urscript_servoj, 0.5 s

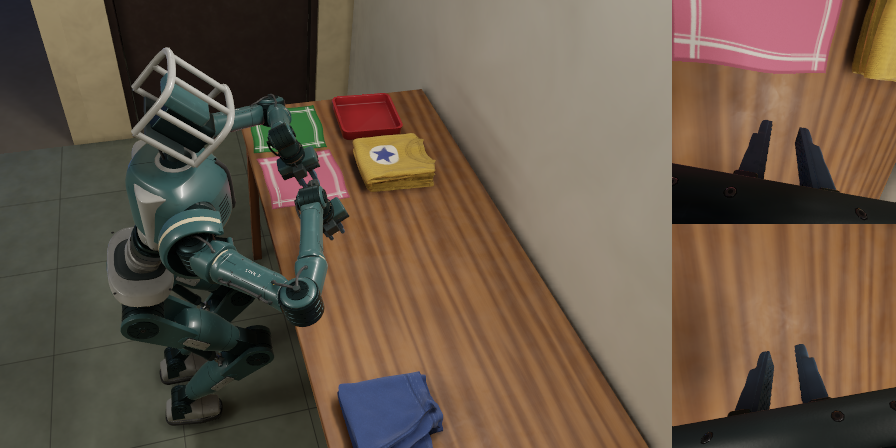R joints 104 54 -91 130 -97 74 -22, 416 -132 132, 39 24 -89, 89 13 43, 24. L joints 80 25 -65 125 -112 116 172, 397 74 132, 41 3 -91, 91 -11 41, 26. Torso joints 254. Base. Camera 42 -1287 1384, 22 67 -71, 96 -26 5
servoj([1.8157, 0.9406, -1.5840, 2.2639, -1.6877, 1.2838, -0.3909]) # right
rq_move(199) # right
servoj([1.3986, 0.4368, -1.1371, 2.1868, -1.9519, 2.0177, 3.0067]) # left
rq_move(194) # left
set_torso([0.254])
set_base([0.000, 0.000, 0.0000])

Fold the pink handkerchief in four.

set_base([0.012, 0.063, 0.0000])
